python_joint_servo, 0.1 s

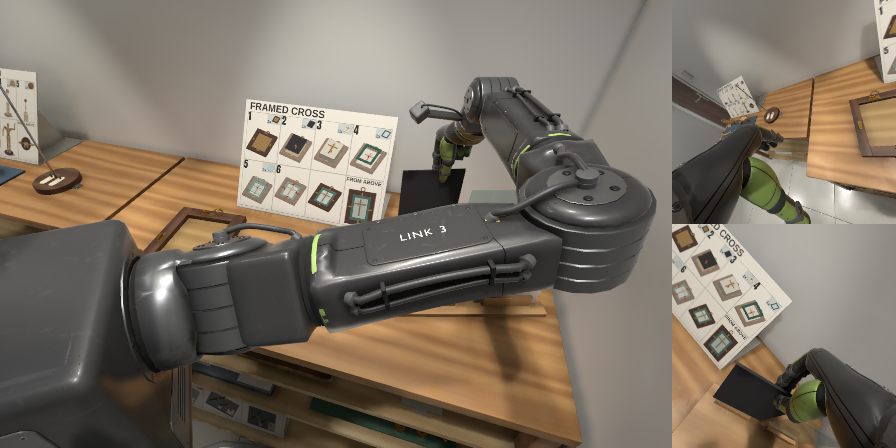R joints 54 115 -58 91 104 -51 0, 325 -654 234, 0 0 -100, 94 -33 0, 0, tips 15 39 124, 23 53 125, 6 54 125, -9 41 57, -21 41 52. L joints 100 49 -70 120 75 -98 67, 446 170 313, 0 0 -100, -100 0 0, 96, tips 15 12 123, 21 -106 124, 4 -106 125, -13 -107 122, -28 -104 102. Torso joints 346. Base. Camera -202 -248 630, 72 -24 -65, -31 -95 0
right.servo_j([0.942, 2.003, -1.005, 1.591, 1.818, -0.899, -0.007])
right.gripper.move(0.000)
right.move_thumb(0.015, 0.039, 0.124)
right.move_index(0.023, 0.053, 0.125)
right.move_middle(0.006, 0.054, 0.125)
right.move_ring(-0.009, 0.041, 0.057)
right.move_little(-0.021, 0.041, 0.052)
left.servo_j([1.749, 0.856, -1.217, 2.094, 1.306, -1.711, 1.168])
left.gripper.move(0.096)
left.move_thumb(0.015, 0.012, 0.123)
left.move_index(0.021, -0.106, 0.124)
left.move_middle(0.004, -0.106, 0.125)
left.move_ring(-0.013, -0.107, 0.122)
left.move_little(-0.028, -0.104, 0.102)
torso.move(0.346)
base.move(0.000, 0.000, 0.000)

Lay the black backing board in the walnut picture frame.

right.servo_j([0.940, 2.004, -1.003, 1.600, 1.813, -0.896, 0.004])
right.move_thumb(0.016, 0.051, 0.119)
right.move_index(0.022, 0.045, 0.122)
right.move_middle(0.006, 0.049, 0.123)
right.move_ring(-0.010, 0.041, 0.057)
